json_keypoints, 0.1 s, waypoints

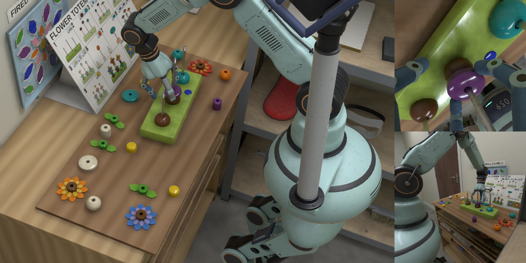R 426 0 89, -38 -16 -91, -84 -36 41, 66, tips 0 -54 148, 33 10 145, -33 11 146. Base. Camera -184 1170 1378, 26 -62 -74, -88 -47 8
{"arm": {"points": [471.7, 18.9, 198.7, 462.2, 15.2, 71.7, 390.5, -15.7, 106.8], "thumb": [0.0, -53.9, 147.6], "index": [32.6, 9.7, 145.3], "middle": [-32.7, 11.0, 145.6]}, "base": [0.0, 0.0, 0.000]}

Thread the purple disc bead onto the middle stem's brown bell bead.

{"arm": {"points": [471.8, 18.9, 200.7, 463.9, 15.9, 72.9, 388.9, -16.4, 109.6], "thumb": [0.0, -55.9, 147.6], "index": [35.6, 11.7, 145.3], "middle": [-35.7, 13.0, 145.5]}, "base": [0.3, 0.2, 0.000]}
